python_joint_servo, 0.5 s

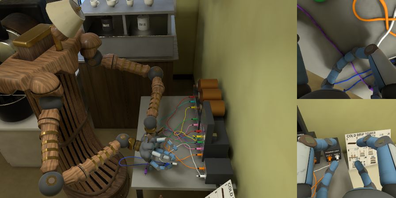R joints 65 73 -109 128 -16 -65 -135, 771 -242 246, 98 3 -18, -11 -71 -70, 76, tips 0 -48 179, 48 0 179, 0 47 179, -48 0 179. L joints 19 74 -102 99 72 -81 -82, 591 -59 -1, 0 0 -100, 97 25 0, 0, tips 0 7 162, 143 0 160, 0 -8 162, -142 0 161. Torso joints 351. Base. Camera 950 -1029 1328, -27 72 -64, 95 31 -5
right.servo_j([1.140, 1.278, -1.911, 2.239, -0.280, -1.135, -2.358])
right.gripper.move(0.076)
right.move_thumb(0.000, -0.048, 0.179)
right.move_index(0.048, 0.000, 0.179)
right.move_middle(0.000, 0.047, 0.179)
right.move_ring(-0.048, 0.000, 0.179)
left.servo_j([0.331, 1.297, -1.778, 1.731, 1.258, -1.412, -1.436])
left.gripper.move(0.000)
left.move_thumb(0.000, 0.007, 0.162)
left.move_index(0.143, 0.000, 0.160)
left.move_middle(0.000, -0.008, 0.162)
left.move_ring(-0.142, 0.000, 0.161)
torso.move(0.351)
base.move(0.000, 0.000, 0.000)

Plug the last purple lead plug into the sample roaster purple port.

right.servo_j([1.140, 1.279, -1.911, 2.241, -0.280, -1.136, -2.359])
right.move_index(0.049, 0.000, 0.179)
right.move_ring(-0.048, 0.001, 0.179)
left.servo_j([0.367, 1.336, -1.736, 1.801, 1.297, -1.462, -1.421])
left.move_thumb(0.000, -0.016, 0.138)
left.move_index(0.128, 0.000, 0.171)
left.move_middle(0.000, 0.027, 0.123)
left.move_ring(-0.127, 0.000, 0.171)
